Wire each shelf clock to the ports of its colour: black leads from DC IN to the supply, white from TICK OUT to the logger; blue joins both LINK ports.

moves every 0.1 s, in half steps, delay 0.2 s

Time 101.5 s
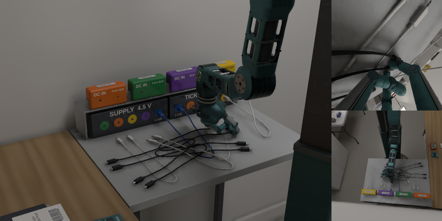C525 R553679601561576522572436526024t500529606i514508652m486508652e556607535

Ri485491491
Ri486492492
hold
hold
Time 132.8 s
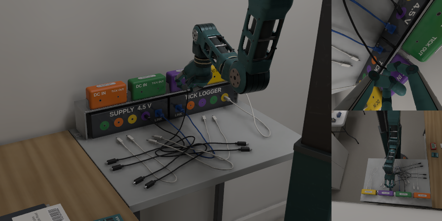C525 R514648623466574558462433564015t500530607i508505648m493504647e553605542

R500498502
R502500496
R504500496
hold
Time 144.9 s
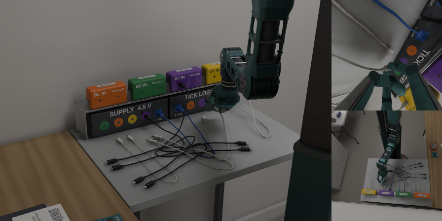C525 R542664623476577560471436571020t500529606i510506651m488507653e558607537

R481532543500490500500
R488516523
R494504506
hold
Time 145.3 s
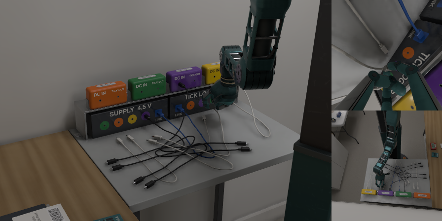C525 R538671633468577556462436567020t500529606i510506651m488507653e557604548

hold
hold
hold
hold
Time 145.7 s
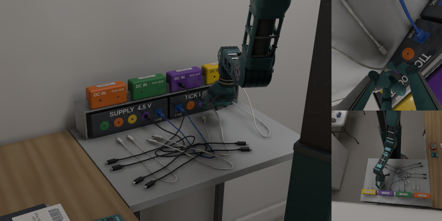C525 R537671633469577556462436567020t500529606i510506651m488507653e557604548

hold
R498498500500504500500
R496498504500508500500
R494498506500510500500
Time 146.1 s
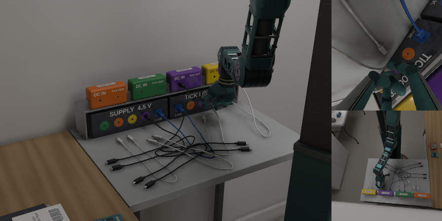C525 R537671633469577556462436567020t500529606i510506651m488507653e557604548

R494498506500510500500
R495500508500508500500
R495500508
R496500506
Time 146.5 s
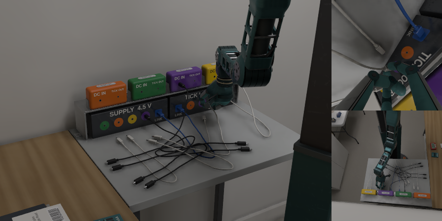C525 R536671634473577558467436569020t500529606i510506651m488507653e556604549

hold
hold
hold
R498500502
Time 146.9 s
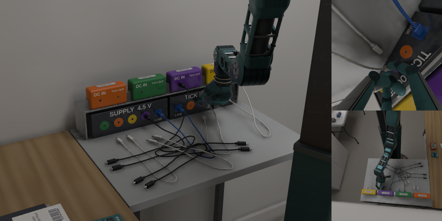C525 R536671636473577558468436570020t500529606i510506651m488507653e556604550

R496500504
R495500508
R495500508
R495498510
R493498515
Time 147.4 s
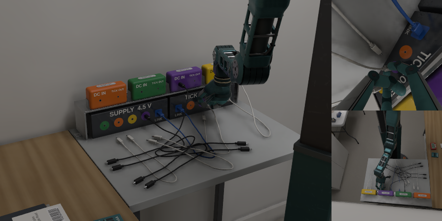C525 R535671636473577558467436570020t500529606i510506651m488507653e556603551

R489498519
R489498521
R489500521
R490498523
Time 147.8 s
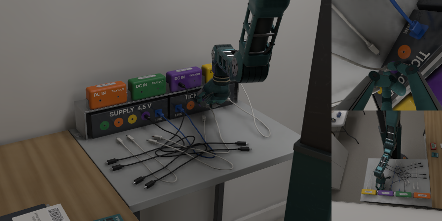C525 R534671638473577558467436570019t500529606i510506650m488507652e555603553

hold
hold
hold
hold
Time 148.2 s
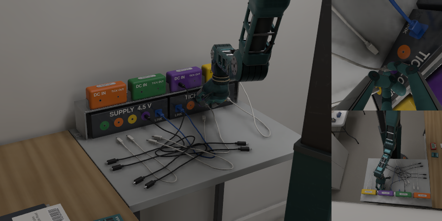C525 R534671638474578557467437570020t500529606i510506650m488507652e555602554

R495498510
R500498504
R500500504
Rt500500499
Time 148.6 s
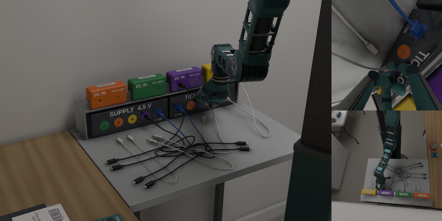C525 R534671638473577558467436570020t500529606i510506650m488507652e555603553

hold
hold
Ri510506499m494503500
Rm491505500
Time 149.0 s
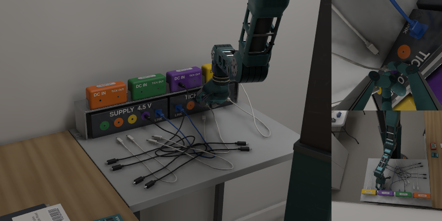C525 R534671638473577558467436570020t500529605i510506650m488507652e555603553

Rt500500501i510506498m489506499
Ri507504500m493504500
R500500498i500500502m501499500
Ri497498504m505497501
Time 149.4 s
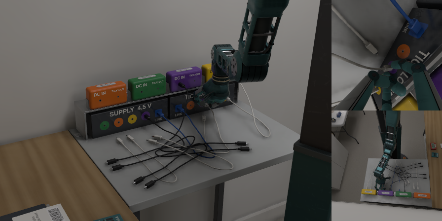C525 R534671639473577558467436570034t500529606i519511648m479512651e555603553

hold
Rm504498500
Ri498499500m502499500
hold
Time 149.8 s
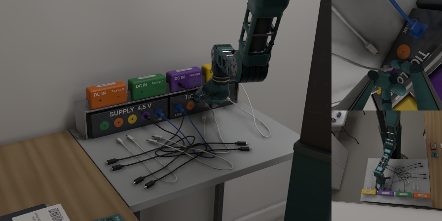C525 R534671638473577558467436570029t500529606i517510652m483510652e555603553

hold
R505502492
R511504483
R514506477
R513504479
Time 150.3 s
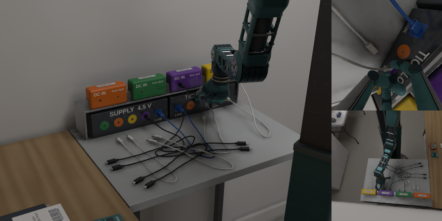C525 R534671638473577558467436570027t500529606i516509652m484509652e555603553

R507502487
hold
hold
hold
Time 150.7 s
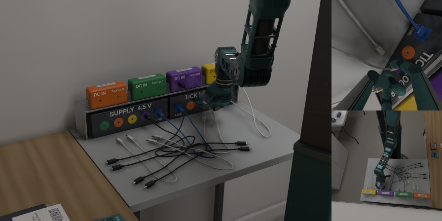C525 R537672634473577558467436570027t500529606i516509652m484509652e556604549

Ri483490492m518490491
Ri480488487m521488487
Ri480489487m520488486
Ri481489485m519489485
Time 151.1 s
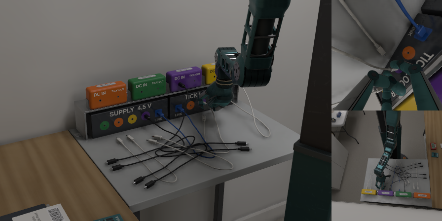C525 R537672634473577558467436570024t500529606i514508651m487508651e556604549

Ri481489485m519489485
hold
hold
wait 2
R500500502
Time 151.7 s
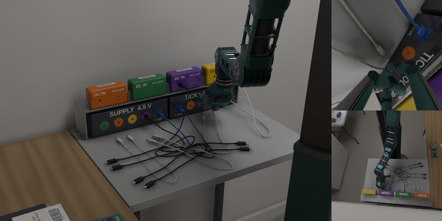C525 R537672634473577558467436570015t500529606i508505648m492504648e556604549

R498500504
R498500506
R497498508
R493498515500500500500
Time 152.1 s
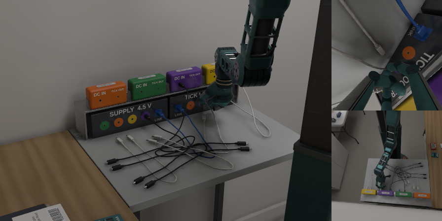C525 R537672634473577558467436570015t500529606i508505648m492504648e556604549

R489498519
R488496523
R486494527
R486494529
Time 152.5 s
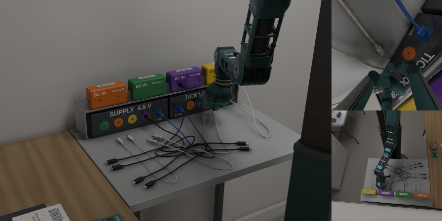C525 R536672635474578557467437571015t500529606i508505648m492504648e556604551

R486494531
hold
R490496523t500500499
hold
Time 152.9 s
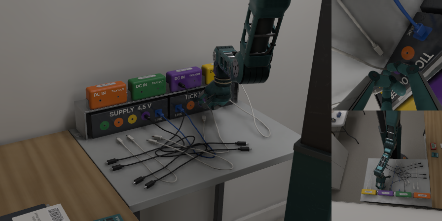C525 R536672636474578557467437571015t500529606i508505647m492505648e556603552

hold
R493496517
R497498508
R500498502
R504498496
R504500496t500500501
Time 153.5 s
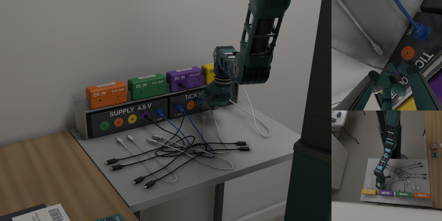C525 R536672635473577558467437570015t500529605i508505647m492505648e556604551

hold
hold
hold
Rt500500498i499499497m502499497
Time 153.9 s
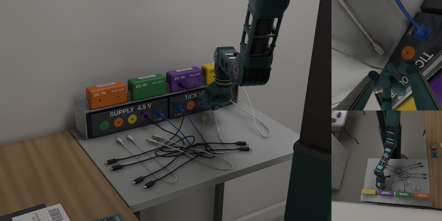C525 R536672635473577558467436570015t500529606i508505647m492504648e556604550

Rt500500499i510506499m490506499
hold
Rt500500501i510506498m490506498
Ri510506503m490506503
